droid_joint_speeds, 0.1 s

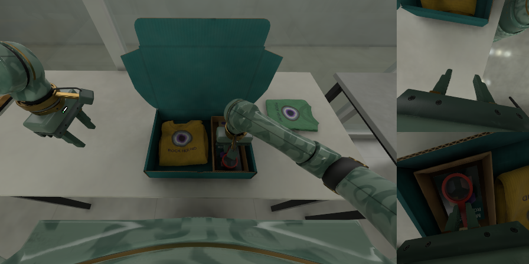R joints 42 26 -57 109 93 -132 -68, 394 -118 37, 0 -1 -100, 2 100 -1, 15. L joints 70 74 -63 130 126 -118 -1, 359 319 203, 0 0 -100, -100 10 0, 50. Torso joints 342. Base. Head 0 57. Camera 134 0 565, 54 0 -84, 0 -100 0

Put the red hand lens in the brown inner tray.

[-0.05, -0.03, 0.01, -0.06, -0.11, 0.06, -0.09, 0.90, 0.00, 0.00, 0.00, 0.00, 0.00, 0.00, 0.00, 0.54, 0.000, 0.000, 0.000, 0.00, 0.00, 0.00]
